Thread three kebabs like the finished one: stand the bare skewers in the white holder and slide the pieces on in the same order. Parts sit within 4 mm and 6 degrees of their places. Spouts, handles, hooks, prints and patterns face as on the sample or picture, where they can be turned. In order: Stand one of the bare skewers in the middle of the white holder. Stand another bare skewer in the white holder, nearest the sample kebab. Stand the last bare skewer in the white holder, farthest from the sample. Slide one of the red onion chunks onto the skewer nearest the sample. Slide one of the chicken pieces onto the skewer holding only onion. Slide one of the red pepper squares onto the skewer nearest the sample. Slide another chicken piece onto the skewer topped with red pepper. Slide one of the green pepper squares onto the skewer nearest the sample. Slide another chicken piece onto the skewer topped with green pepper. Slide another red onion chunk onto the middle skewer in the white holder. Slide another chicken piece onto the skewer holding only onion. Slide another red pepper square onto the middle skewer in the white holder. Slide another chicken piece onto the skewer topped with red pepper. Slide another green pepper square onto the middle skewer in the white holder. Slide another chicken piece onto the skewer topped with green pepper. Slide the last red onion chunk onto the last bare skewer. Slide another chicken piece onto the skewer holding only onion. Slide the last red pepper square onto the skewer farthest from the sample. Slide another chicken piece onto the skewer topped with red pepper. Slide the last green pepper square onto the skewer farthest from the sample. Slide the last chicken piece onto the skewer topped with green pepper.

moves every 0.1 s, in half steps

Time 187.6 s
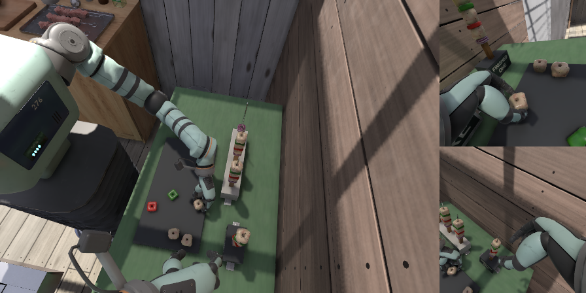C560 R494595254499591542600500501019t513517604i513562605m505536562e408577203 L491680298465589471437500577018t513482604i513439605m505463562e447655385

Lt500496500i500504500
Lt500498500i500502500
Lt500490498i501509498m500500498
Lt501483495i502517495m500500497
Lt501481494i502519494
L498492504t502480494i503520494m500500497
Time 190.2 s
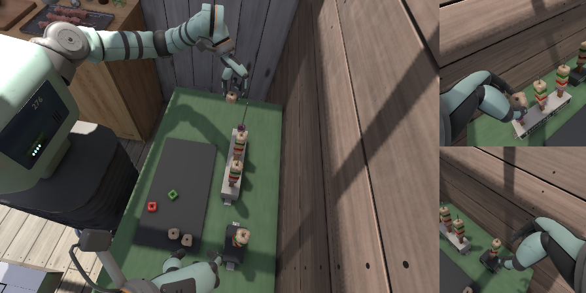C560 R494595255499591542600500501019t513517604i513562605m505536562e408577203 L517617364487589456404499527013t515479604i514443605m505462553e454623428

L563490504502484499500t500481494
L547506488501488497500
L522506487
hold
L497498499
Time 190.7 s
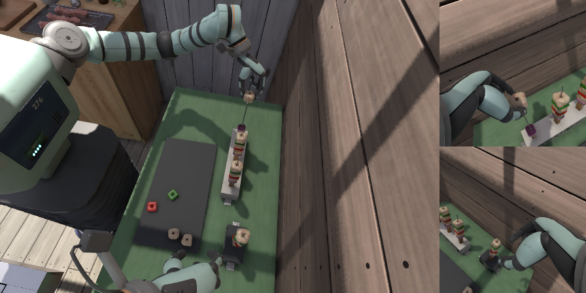C560 R495595255499591542600500501019t513517604i513562605m505536562e408577203 L528617363491589455402500519013t514478604i514443605m505462553e458621422

hold
hold
L497504499
L496508498
L495514499
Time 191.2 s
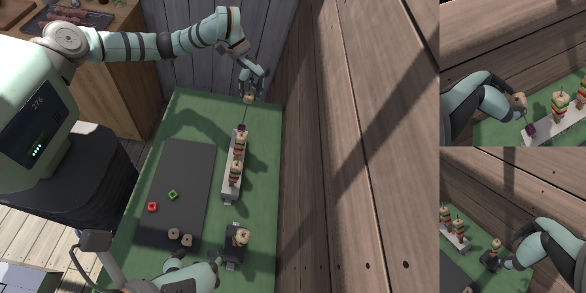C560 R495595255499591542600500501019t513517604i513562605m505536562e408577203 L527618363492589455402500518013t514478604i514443605m505462553e458622422

L496520500
L498524501
L498532501
L498548501
L498562501
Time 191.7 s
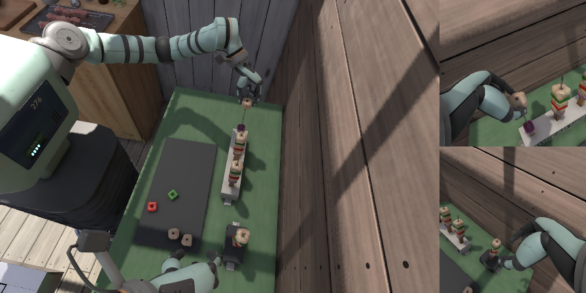C560 R494594255500591542600500501019t513517604i513562605m505536562e408577203 L527626363492589455402500519013t515478604i514443605m505462553e455627423

L500570500e482546490
L500574500e481548488
L498574501e479544492
L497574502e479542492
L498570501
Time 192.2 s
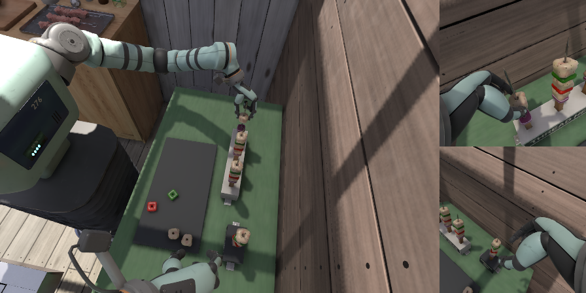C560 R494595255500591542600500501019t513517604i513562605m505536562e408577203 L527645363492589455402500519013t515478604i514443605m505462553e450638421

L498562501
L497546499
L498530501t499482494i502519494
L498516501
hold
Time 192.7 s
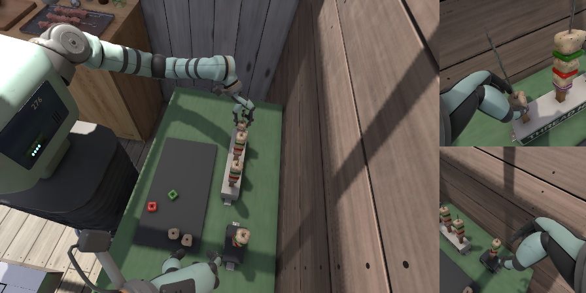C560 R494595255500591542600500501019t513517604i513562605m505536562e408577203 L527654363492589455402501518012t515478604i514443605m505462553e447643420

hold
Lt499484496i502517495
Lt499487497i501512497
Lt498501501i499496502m500501502
Lt498516502i498478501m500501506
Lt499529500i500472499m500501507
Li500478498m500501506
